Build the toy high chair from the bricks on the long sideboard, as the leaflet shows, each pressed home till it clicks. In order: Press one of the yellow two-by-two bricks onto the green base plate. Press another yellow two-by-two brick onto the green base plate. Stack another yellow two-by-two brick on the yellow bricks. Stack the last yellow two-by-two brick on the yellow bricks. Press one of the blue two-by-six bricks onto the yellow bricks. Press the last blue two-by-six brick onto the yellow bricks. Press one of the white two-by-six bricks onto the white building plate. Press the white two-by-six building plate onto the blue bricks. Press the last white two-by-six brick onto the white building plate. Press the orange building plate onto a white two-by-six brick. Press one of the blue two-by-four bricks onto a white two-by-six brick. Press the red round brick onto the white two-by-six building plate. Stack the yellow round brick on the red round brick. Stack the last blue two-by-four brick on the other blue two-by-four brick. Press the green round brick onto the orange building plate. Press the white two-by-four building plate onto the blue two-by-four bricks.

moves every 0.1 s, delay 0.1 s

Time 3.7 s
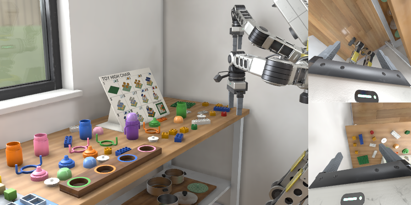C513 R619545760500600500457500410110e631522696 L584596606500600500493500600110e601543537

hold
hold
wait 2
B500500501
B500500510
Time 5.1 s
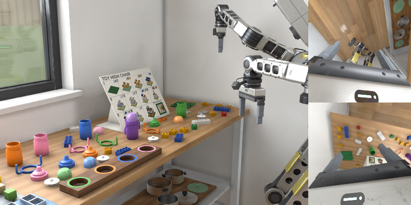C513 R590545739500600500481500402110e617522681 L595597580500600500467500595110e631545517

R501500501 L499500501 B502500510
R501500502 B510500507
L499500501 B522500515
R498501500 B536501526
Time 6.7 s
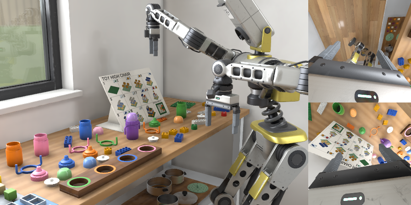C513 R499545698500600500517500401110e546522653 L560597551501600500436500577110e616545505

hold
hold
hold
hold
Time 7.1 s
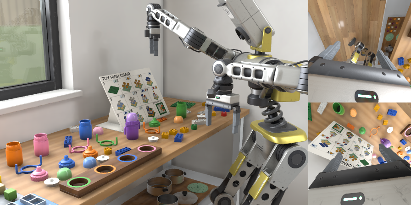C513 R500545699500600500517500401110e546522654 L561597552500600500436500577110e616545506

hold
R500500500
R500499502
R501498504501501500500
R501497506502502501500
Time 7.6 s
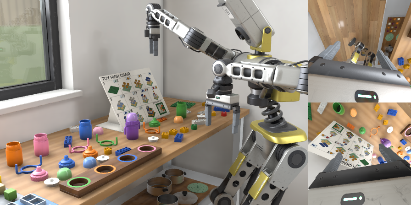C513 R500545699500600500517500401110e546522654 L561597552500600500436500577110e616545506

R501497508503502501500e498503501
R502495511504503501500e496505502
R503494513504503501500e496504503
R504493514505503501500e496504503
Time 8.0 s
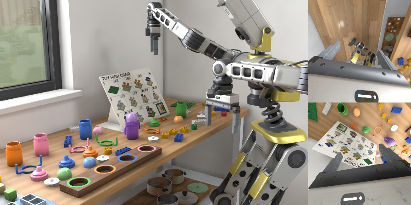C513 R500543703499600505513506401110e545523654 L560597552500600500436500577110e616545506

R504492515506504501500e496505504
R504490516507505502500e495505504
R505489518508505502500e495505504
R507488519508505501500e494506506
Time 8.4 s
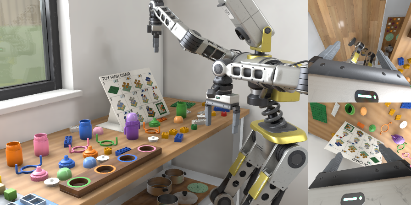C513 R502539710497599515507515401110e543525656 L560597552500600500436500577110e616545505

R508486519509506501500e494507506
R508485518510506502500e494507505
R510483518511506502500e494508506
R511482518512506501500e493509507
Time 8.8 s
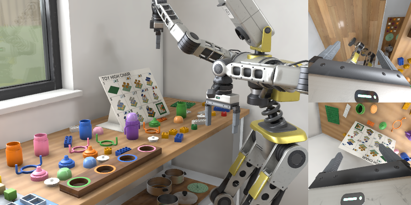C513 R506533718496596529498529404110e540528658 L560597552500600500436500577110e616545506

R512480517513507501500e493510507
R512478515514507501500e493511507
R513477512515507500500e493512508
R513476509516507500500e493513508
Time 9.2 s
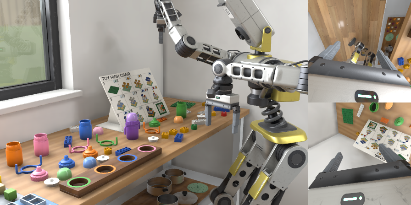C513 R511524725499588548488547413110e537532662 L561597552500600500436500577110e616545506

R513475506517506500500e494513506
R514474503518506500500e493514508
R513474499519507499500e493515509
R512475494519507498500e493515510
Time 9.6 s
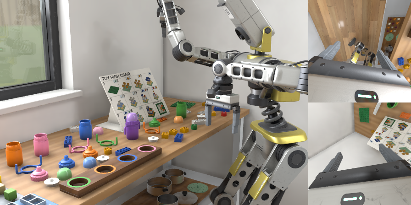C513 R517512727505572569480568430110e534537665 L561597552500600500436500577110e616545506

R511475489520506498500e494516508
R510475484521506498500e494517510
R508477480522506497500e494517511
R505480475523505496500e495520510
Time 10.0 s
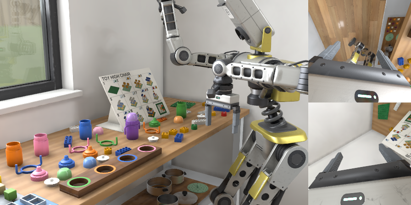C513 R522501721514548587477587456110e532544669 L561597552500600500436500577110e616545506

R503483470523505495500e496520510
R501486466524505495500e496519511
R500489464525506497500e496519513
R501491466528510504500e496516521
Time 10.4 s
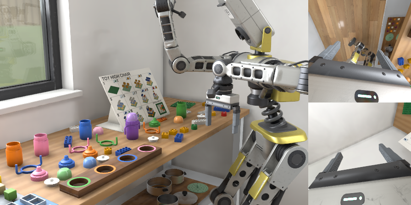C513 R523494707523513596481598491110e530553673 L561597552500600500436500577110e616545506

R503490472533515515500e496512530
R504492473538517522500e497508535
R504496459540515521500e499506526
R506503438539512516500e500503512
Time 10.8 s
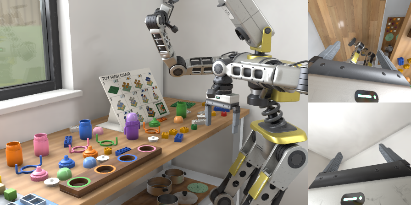C513 R524491694546472585465582546110e528558685 L560597552500600500436500577110e616545506

R507512425539511513500e500503503
R507522423539510513500e501504501
R506533426540508513500e500503500
R508542429540507514500e500502500
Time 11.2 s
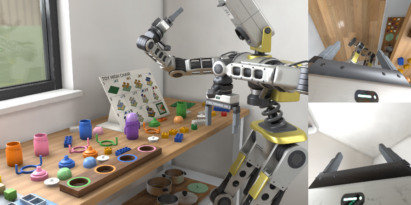C513 R526498662565443550463533587110e528560688 L560597552500600500436500577110e616545505

R517545436533513516500e500497504
R531537452515522521500e499488508
R538526470496525525500e499482510
R536521480485522528500e500478510
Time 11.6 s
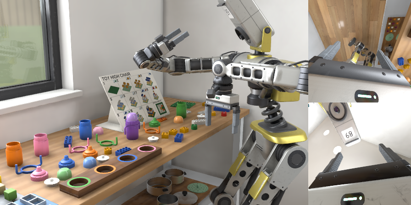C513 R535515638586450510484492598110e528559690 L560597552500600500436500577110e616545506

R530523484481518529500e501478509
R524527488480514529500e501479509
R517530490480511529500e502480510
R511530493480507530500e503481510
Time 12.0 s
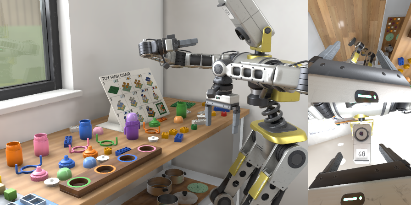C513 R547526632599491495507518598110e529550694 L561597552500600500436500577110e616545506

R506531496480504531500e503481509
R501531498480501530500e504480510
R496530500481497530500e505482510
R492528502482494529500e504484507
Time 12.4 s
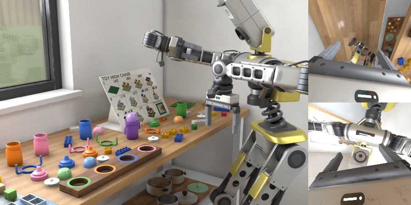C513 R549540630594532487496547588110e530542698 L561597552500600500436500577110e616545506

R488526504484492528500e505485509
R485523505485491527500e505485509
R483520506487489527500e505487508
R481518508489487526500e506486508
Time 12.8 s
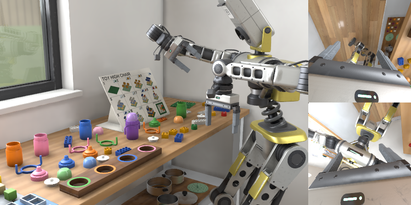C513 R543551632575565486463558572110e532535702 L560597552500600500436500577110e616545506

R479515509491486524500e506487508
R478512510492486522500e505489507
R479510509494486521500e505490507
R479507509496486520500e506490507
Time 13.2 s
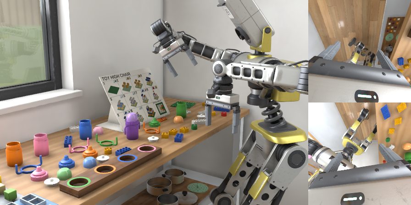C513 R534557636550586489431548554110e534530705 L560597552500600500436500577110e616545506

R480505510497486518500e506490506
R480503510498487516500e505492506
R481501509499487515500e504493505
R483500509500488514500e504493504
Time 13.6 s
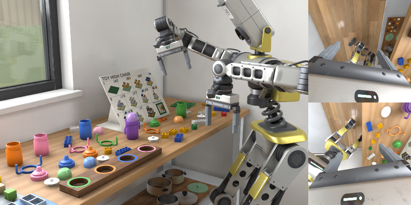C513 R526559640530595493413531538110e537526707 L561597552500600500436500577110e616545506

R485500508501489512500e505494505
R486499507501491511500
R488498506501492510500
R490498506501493508500
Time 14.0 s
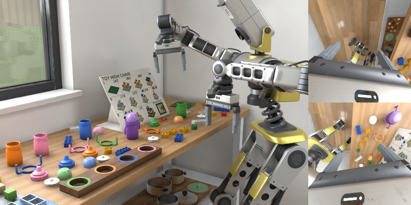C513 R519558643510599497403511522110e538524709 L561597552500600500436500577110e616545506

R491498505501494506500
R493498504501495505500
R495498503501496504500
R497499502
